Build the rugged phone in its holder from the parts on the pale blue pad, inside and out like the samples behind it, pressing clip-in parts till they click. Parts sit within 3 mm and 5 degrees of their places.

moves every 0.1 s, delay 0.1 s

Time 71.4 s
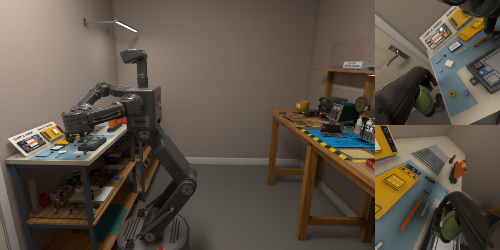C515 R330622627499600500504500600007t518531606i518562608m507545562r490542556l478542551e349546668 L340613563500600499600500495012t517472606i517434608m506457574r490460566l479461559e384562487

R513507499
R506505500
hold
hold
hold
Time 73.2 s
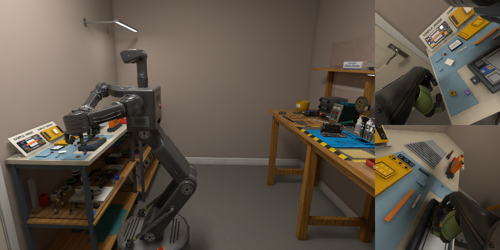C515 R337625626500600500505500600007t518531606i518562608m507545562r490542556l478542551e349548667 L339614563501600499600499496012t517472606i517434608m506457574r490460566l479461559e384562487

R501502501
R501502501t500504498i501494497r500501500
R501500501t500501499i500498499
Rt500499500i500501500r500499500
Rt500496500i500503500r500499500
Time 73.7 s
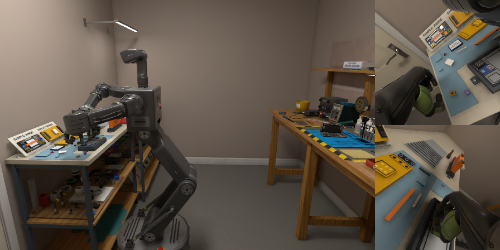C515 R337626626500600500505500600007t518531606i518562608m507545562r490543556l478542551e349548667 L339614562501600499600499496012t517472606i517434608m506457574r490460566l479461559e384562487

Ri500504500
Rt500498500m500499503r500499502l500499502
Rm500499506r500499503l500499503
R501498501m500500507r500499507l501498506
Rm500500506r500499506l500499503
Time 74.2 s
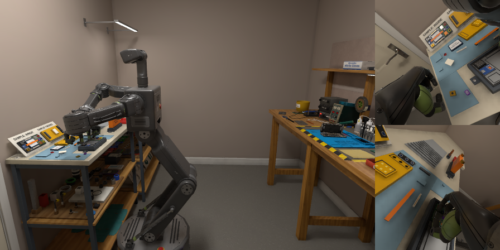C515 R337626626500600500505500600012t518528606i518566608m507544565r490541558l478541552e349548667 L339614562501600499600499496012t517472606i517434608m506457574r490460566l479461559e384562487

R501498501i500500499m500500506
Rr500500503l500500502
hold
Rr500500502
Rl500500502
hold
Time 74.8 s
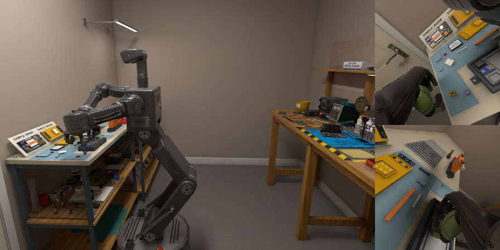C515 R337626626500600500505500600012t518528606i518566607m507544574r490540566l478540558e349548667 L339614562501600499600499496012t517472606i517434608m506457574r490460566l479461559e384562487

Rl501499502
R501497501
R501496502
R501496510501500500500
R502496517503500499500
R502498514
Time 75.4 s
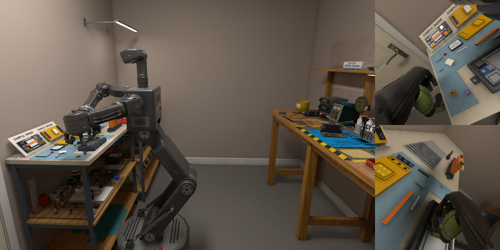C515 R337625629500600501505499600012t518528606i518566607m507544574r490540566l479539560e349547668 L339614562501600499600499496012t517472606i517434608m506457574r490460566l479461559e384562487

R501501506
R501504501
R501505499
R501505500
R501506500t500499501
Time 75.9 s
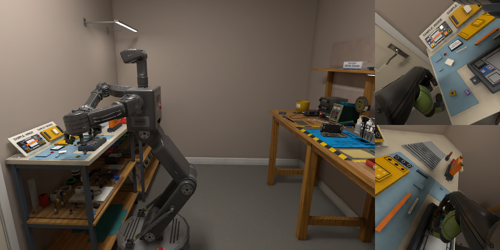C515 R337626631501600502505498600011t517529605i518566607m507544574r490540566l479539560e349548670 L339614562501600499600499496012t517472606i517434608m506457574r490460566l479461559e384562487

R501507501
R501509501t500498503
R502510501t500497504
R502512501t501496505
Rt501495506
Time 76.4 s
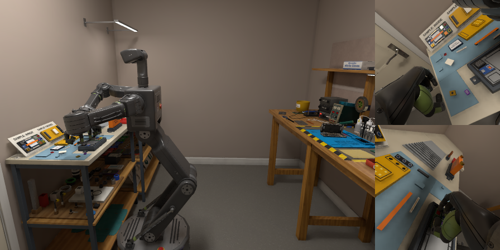C515 R337627630500600502505498600008t516531602i518566607m507544574r490540566l479539560e349549670 L340614562501600499600499496012t517472606i517434608m506457574r490460566l479461559e384562487

Rt502493508
hold
Rt502492509
Rt502491509
Rt502490510
Rt503489510
R502514502t503488510
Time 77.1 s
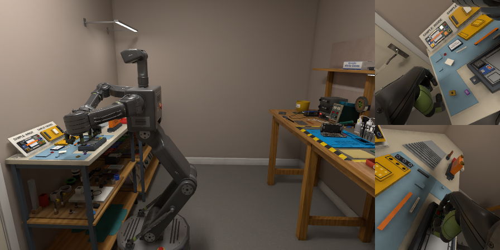C515 R337627630500600501505499600009t516531603i518566607m507544574r490540566l479539560e349549670 L340614562501600499600499496012t517472606i517434608m506457574r490460566l479461559e384562487

R503516503
Rt503487509
R502517502t503487509
hold
Rt503487509
Rt503486509
hold
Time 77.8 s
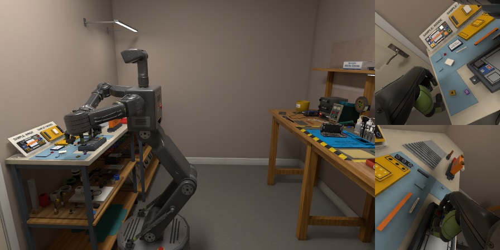C515 R337626630500600500505500600010t517530604i518566607m507544574r490540566l479539560e349548671 L340614563501600499600499496012t517472606i517434608m506457574r490460566l479461559e384562487

hold
R502519499
R501520497
hold
R502520499t504484509
Rt504483509
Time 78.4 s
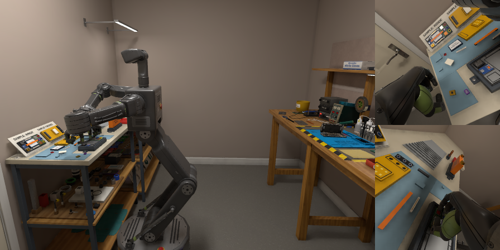C515 R337627630499600501505500600008t517532603i518566607m507544574r490540566l479539560e349549670 L340614563500600499600500496012t517472606i517434608m506457574r490460566l479461559e384562487

Rt504482509
hold
Rt504481509
Rt503481508
R501515501
R501508502t503480507
R501502502t503482505
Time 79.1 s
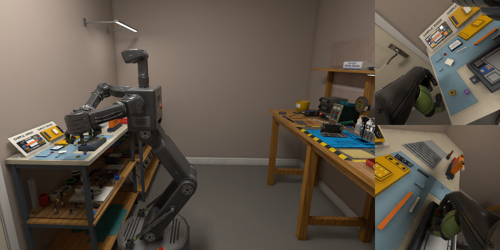C515 R337626630499600501505499600009t517531603i518566607m507544574r490540566l479539560e349549670 L340614563500600499600500496012t517472606i517434608m506457574r490460566l479461559e384562487

R501497500t503486503
R501493498t502492501
R502490499t501498499
R503490501t498510498
Rt497512499
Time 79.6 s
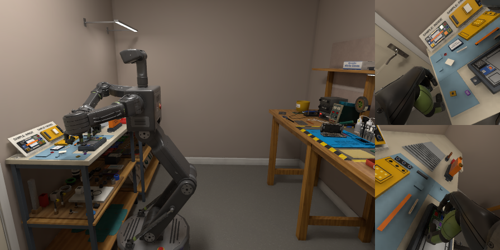C515 R337623630501600502505498600024t520516608i518566607m507544574r490540566l479539560e349546670 L339614562501600500600499496012t517472606i517434608m506457574r490460566l479461559e384562487

hold
hold
hold
hold
R501499500
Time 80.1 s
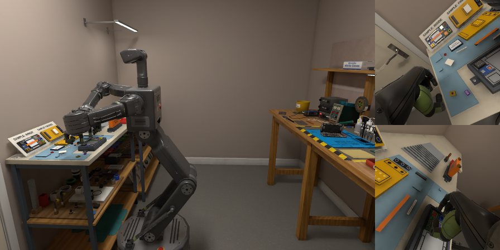C515 R337622630501600502505498600012t518528607i518566607m507544574r490540566l479539560e349546671 L339614563501600499600499496012t517472606i517434608m506457574r490460566l479461559e384562487

hold
hold
R500503496499497500500
R499508487497493500500
R499509486497493500500
R500506493498496501500
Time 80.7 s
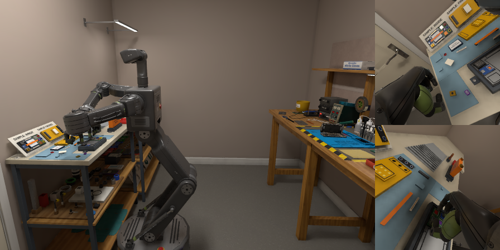C515 R337624627501600501500499600012t517528607i518566607m507544574r490540566l479539560e349547669 L339614563501600499600499496012t517472606i517434608m506457574r490460566l479461559e384562487

R501503499
hold
hold
Rt500503500i500496501
hold
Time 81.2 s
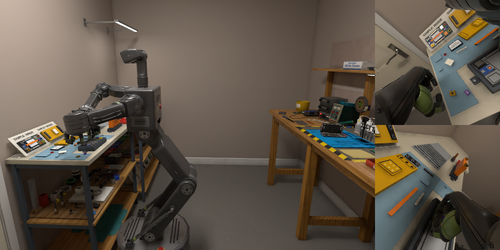C515 R336626625500600499497501600012t517528607i518566607m507544574r490540566l479539560e349548667 L339614563501600499600499496012t517472606i517434608m506457574r490460566l479461559e384562487

Ri500495500m499500501
Rt500503500i501494500
hold
Rt500499499i500499499
Rt500502498i500497497m500500499r500501499l500500499
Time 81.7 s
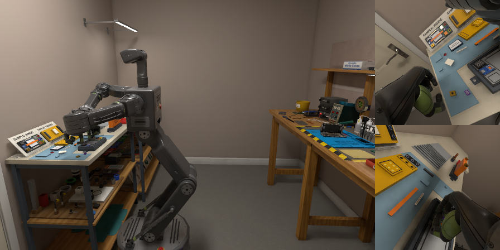C515 R336626625500600499497501600007t517530607i518561609m506544574r490540566l479539560e349548667 L339614562501600499600499496012t517472606i517434608m506457574r490460566l479461559e384562487

Rt501505497i501495496m501500497r500500497l500500497
R501500501500501500500t501506497
R501499502500503500500t500507497i501493497m500500497r500500497l501500497
R502499502500505500500t500506497i501492497m500500497r500500497l501501497
R503500502500505500500m500500497
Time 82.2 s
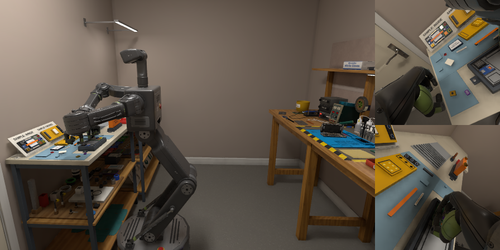C515 R336626625500600499498501600007t518531607i518561608m507544572r491540563l479539557e349548668 L339614562501600499600499496012t517472606i517434608m506457574r490460566l479461559e384562487

R503500502500505500500t500504498i501494498l500500499
Rt500501499i500498499m500500501r500500501l500499501
R501500501t500499500i500502500m500500502r500500502
Rt500496501i500504500
Rl500500501
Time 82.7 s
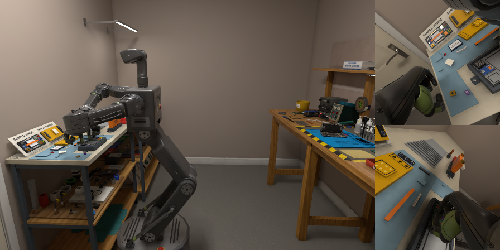C515 R337626626501600499505501600007t518531607i518561609m507544570r491540562l479539556e349549668 L339614562501600499600499496012t517472606i517434608m506457574r490460566l479461559e384562487

Rt500498500i500503500m500500502r500500502l500500502
Rt500500499i500502499m500500503
Rl500500502
Rm500500502r499500502l500500502
R501498501
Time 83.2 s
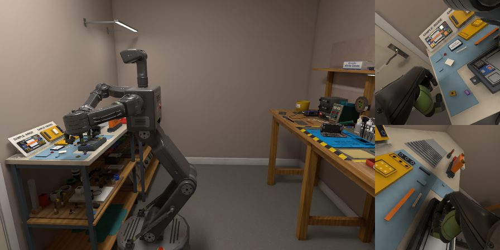C515 R337626626500600499505501600012t518528607i518566608m507544573r491540564l479539558e349549668 L339614562501600499600499496012t517472606i517434608m506457574r490460566l479461559e384562487

hold
hold
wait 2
R503497500500502500500
R505496500500503500500
hold
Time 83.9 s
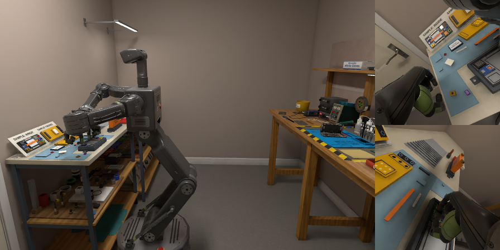C515 R337626626501600499506501600012t518528607i518566608m507544574r490540566l479539559e349549668 L339614562501600499600499496012t517472606i517434608m506457574r490460566l479461559e384562487

R502500501
R501502501
R501503501
hold
hold
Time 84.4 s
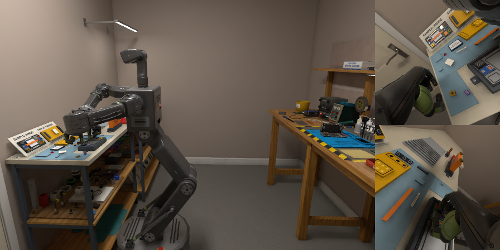C515 R338626626501600499508501600012t518528607i518566608m507544574r490540566l479539559e348549668 L339614562501600499600499496012t517472606i517434608m506457574r490460566l479461559e384562487

Rt500505499i500495500
hold
Rt500505500i500495500
Ri501495500
Rt500499499i501498499
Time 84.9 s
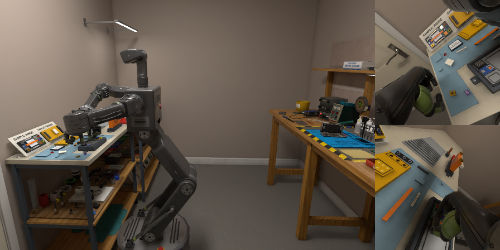C515 R338626626501600499508501600007t518531607i518562608m507544574r490540566l479539559e348549667 L339614562501600499600499496012t517472606i517434608m506457574r490460566l479461559e384562487

Rt500502498i501496498m500500498r500501498l500500498
Rt500505497i500495497m500500497r500500497l501500497
Ri500495497m500500497
Rt500507497i501493497m500500497r500500497l501501497
Rm500500497r500500497
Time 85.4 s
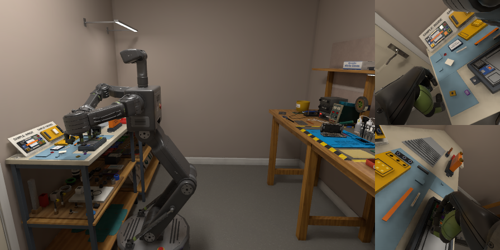C515 R338626626501600499508501600007t518531607i518562608m507544571r490540563l479539557e348549667 L339614562501600499600499496012t517472606i517434608m506457574r490460566l479461559e384562487

R500499501500499500500m500500497l500500498
R499499502m500500497r500501497l500500498
R499499502500499500500
R499499501m500500497r500501497l500501498
R499499501500499501500t501505498i501495498
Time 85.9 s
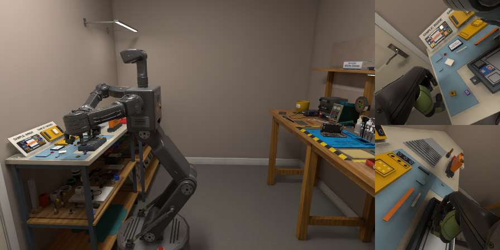C515 R337626626501600499507501600007t518531607i518562608m507544567r490541559l479540554e348549668 L339614562501600499600499496012t517472606i517434608m506457574r490460566l479461559e384562487

Rt500502499i500498499m500500501r500499500l501500500
Rt500499500i500501500r500500502l500499501
Rt500497500i500503500r500500502
Rt500496500i500504500
Rt500498500m500500503r500500502l500500502
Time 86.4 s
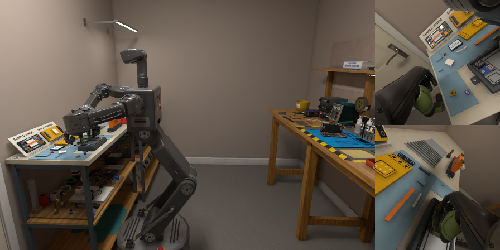C515 R337626626500600499506501600008t518530607i518563608m507544567r490541559l478540554e349549668 L339614562501600499600499496012t517472606i517434608m506457574r490460566l479461559e384562487

Rm500500505r500499503l501500504
Rm500500505r500498503
Rm500500504r500499503l501500504
Rl500500502
R501498501r500500502l500500502
Rr500501501
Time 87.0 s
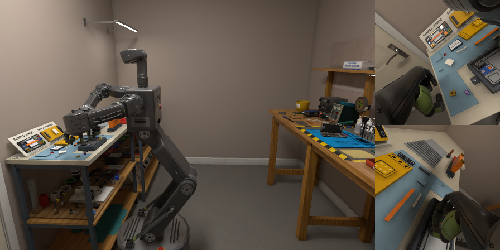C515 R337626626500600499506501600012t518528607i518566608m507543573r490539564l479539559e349549668 L339614562501600499600499496012t517472606i517434608m506457574r490460566l479461559e384562487

Rr500501501
Rr500501501
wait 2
R501497501
R501496502
R502495510501500500500m500500501
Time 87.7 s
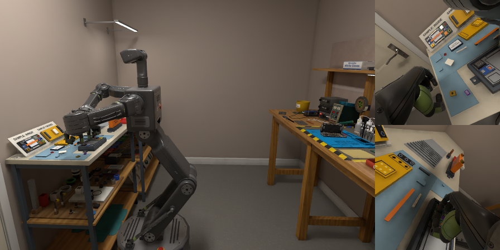C515 R337626626500600499506501600012t518528607i518566608m507543574r490540566l479539560e349549668 L339614562501600499600499496012t517472606i517434608m506457574r490460566l479461559e384562487

R502496518503500499500
R501499515
R501501506501500500500
R501503500
R501505499
